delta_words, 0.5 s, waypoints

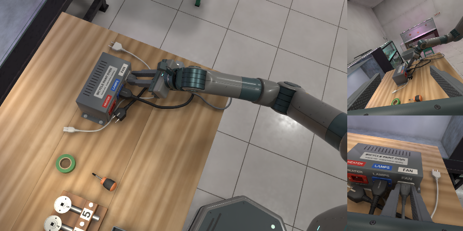R -58 1010 514, -74 60 29, 36 0 93, 26. L -112 765 -56, 15 16 98, 93 31 -19, 128. Camera 1073, 8 93 35, 100 -9 0

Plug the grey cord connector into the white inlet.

R tipleft 1 close 10 L left 4 down 2 tipaway 0
